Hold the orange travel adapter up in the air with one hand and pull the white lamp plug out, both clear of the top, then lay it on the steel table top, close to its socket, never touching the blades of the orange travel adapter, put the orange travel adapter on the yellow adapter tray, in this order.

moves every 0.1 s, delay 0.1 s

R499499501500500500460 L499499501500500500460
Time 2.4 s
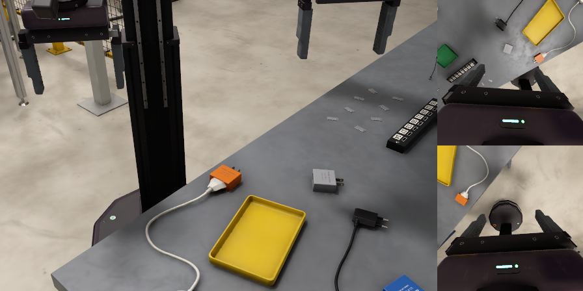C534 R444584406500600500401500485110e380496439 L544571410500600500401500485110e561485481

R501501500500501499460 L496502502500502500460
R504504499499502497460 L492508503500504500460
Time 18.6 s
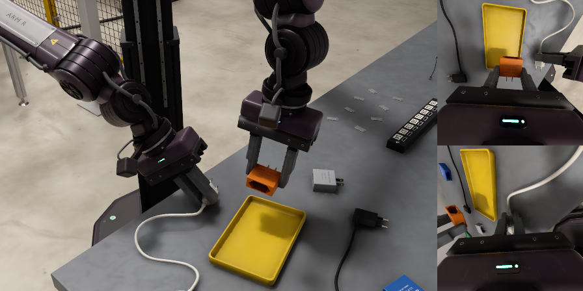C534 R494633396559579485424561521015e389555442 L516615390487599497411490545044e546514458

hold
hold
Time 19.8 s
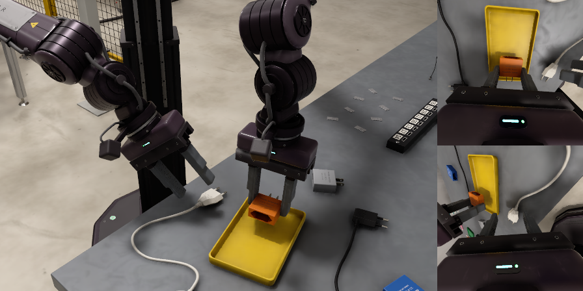C534 R488623396559579485424561521056e382551441 L517629385496600494412499547044e537524454

R487471472e501480492 L500513502
R483469467e502479492 L500508502
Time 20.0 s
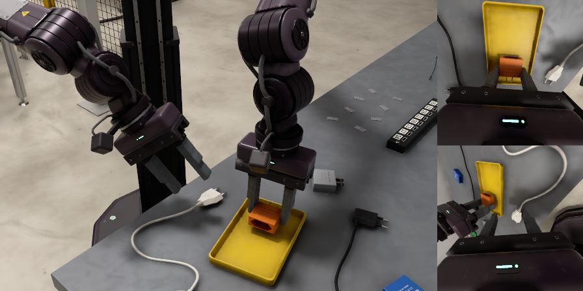C534 R486617390559579485424561521056e381547440 L518633385496600494412499547044e536526454

R482469467 L499503502
R484472471499500500500 L500500501
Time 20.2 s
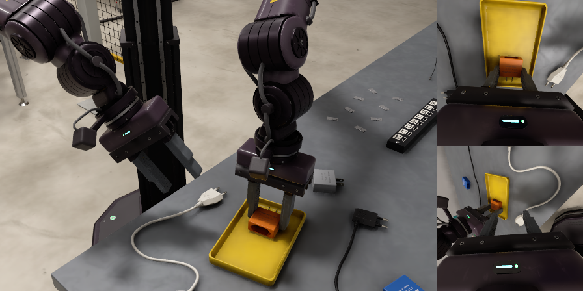C534 R482611383559579485424561521056e381542438 L518634385496600494412499547044e536526454

R489478478
R493487487
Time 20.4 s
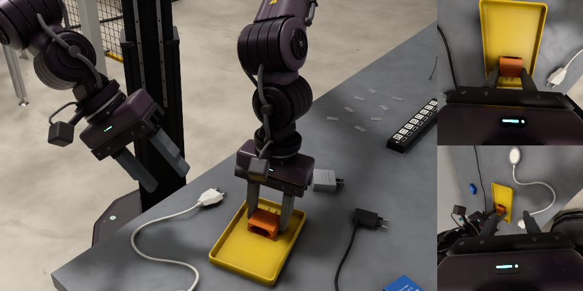C534 R478605376560579484424562520056e382540437 L518634385496600493412500547044e536527454

R498494495
hold
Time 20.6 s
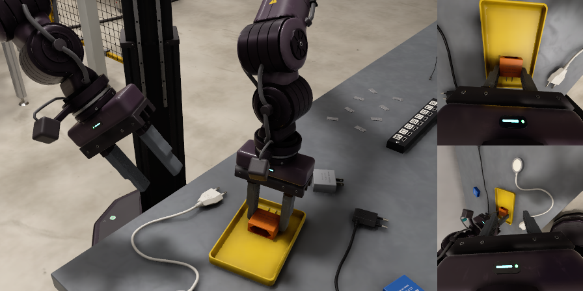C534 R477603374559579484424562520056e382539437 L518634385496600493412500547044e536527454

hold
hold
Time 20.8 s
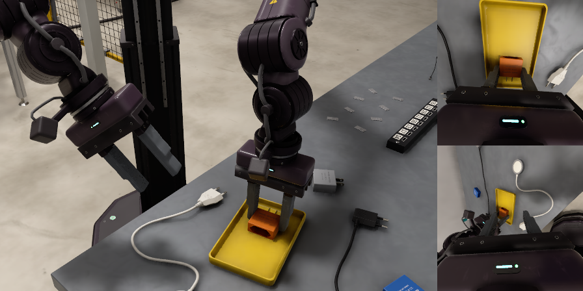C534 R477603374559579484424562520056e382539437 L518634385496600493412499547044e536527454

hold
hold
R500500502
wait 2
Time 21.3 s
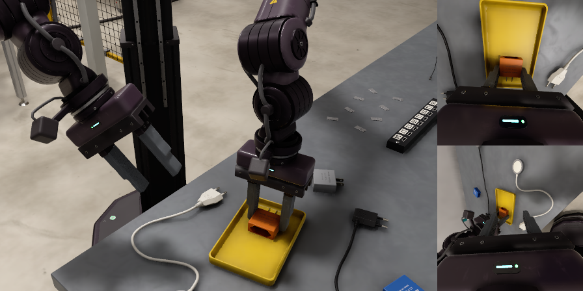C534 R477603374559579484424562520056e382539437 L518634385496600493412499547044e536527454

hold
L500499503500500500512
hold
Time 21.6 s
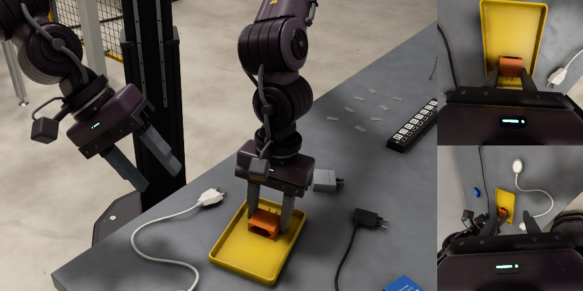C534 R477603374559579484424562520056e382539437 L518634385496600493412500547044e537526454

R500499502
hold
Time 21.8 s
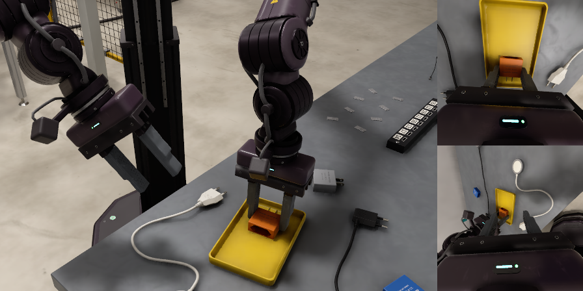C534 R477603374559579484424562520056e382539437 L518634385496600493412499547044e537526454

hold
hold
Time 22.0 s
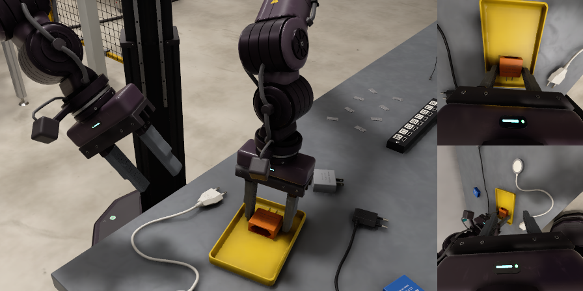C534 R477603374559579484424562520056e382539437 L518634385496600493412499547056e537526454

L500496502
L500489502
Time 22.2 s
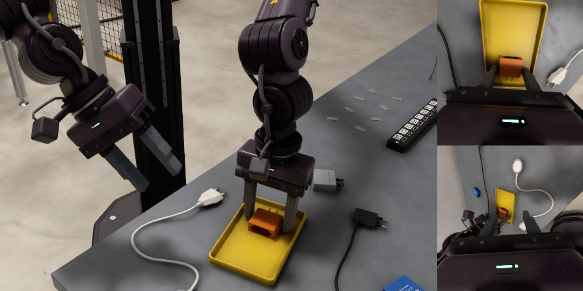C534 R477603374559579484424562520056e382539437 L518634385496600494412499547056e537526454

L500478502
L501465503
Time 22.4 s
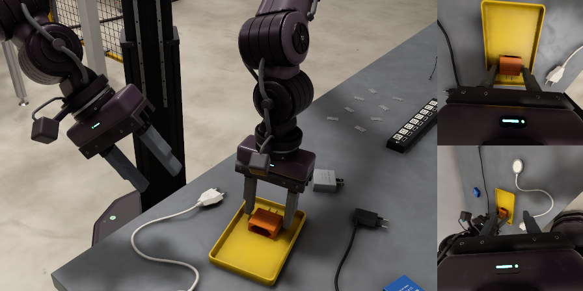C534 R477603374559579484424562520056e382539437 L518629385496600493412499547056e538523455

L501456504
L501453504
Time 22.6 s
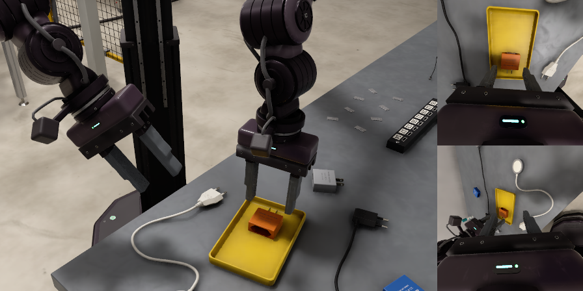C534 R477603374559579484424562520056e382539437 L518620386496600493412500547056e542517456

L501461504
L500473503
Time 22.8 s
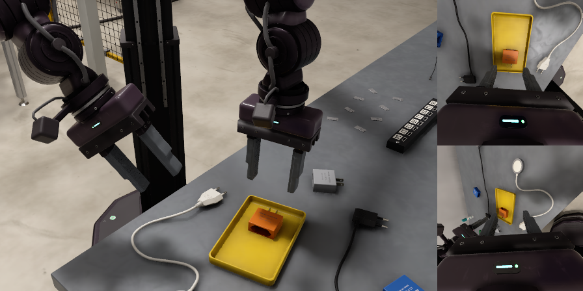C534 R477603374559579484424562520056e382539437 L518611386496600493412500547056e544512458

L500486502
L500494501
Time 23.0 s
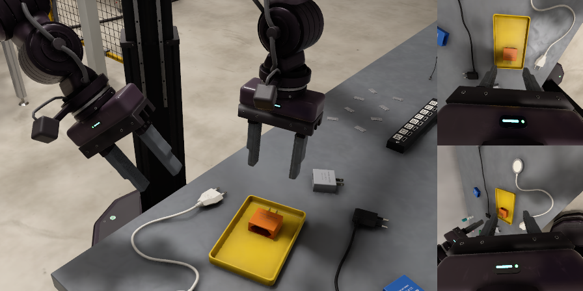C534 R477603374559579484424562520056e382539437 L518607386496600493412500547056e544511458

hold
hold
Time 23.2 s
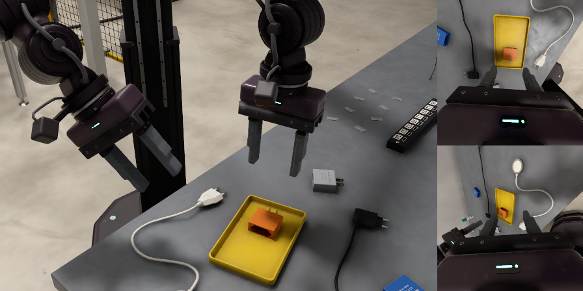C534 R477603374559579484424562520056e382539437 L518607386496600493412499547056e544510458

hold
hold
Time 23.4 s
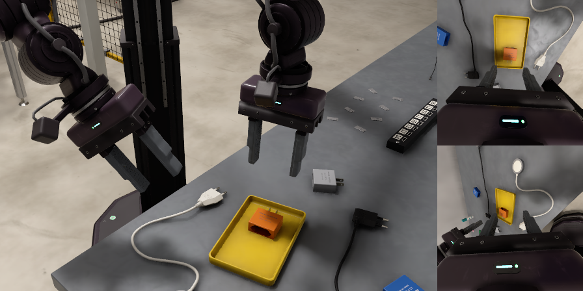C534 R477603374559579484424562520056e382539437 L518607386496600493412499547056e544510458

hold
hold
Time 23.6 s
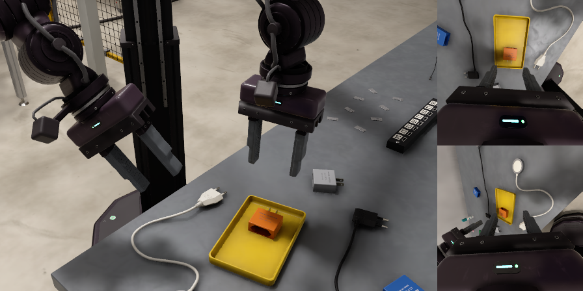C534 R477603374559579484424562520056e382539437 L518607386496600493412499547056e544510458

hold
hold
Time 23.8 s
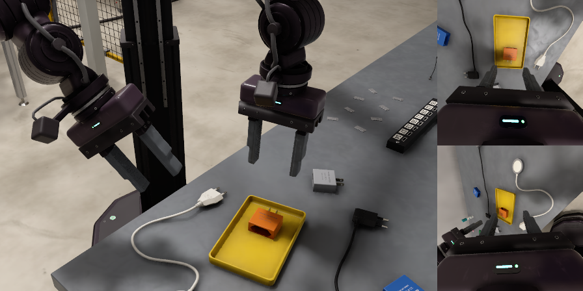C534 R477603374559579484424562520056e382539437 L518607386496600493412499547056e544510458

done
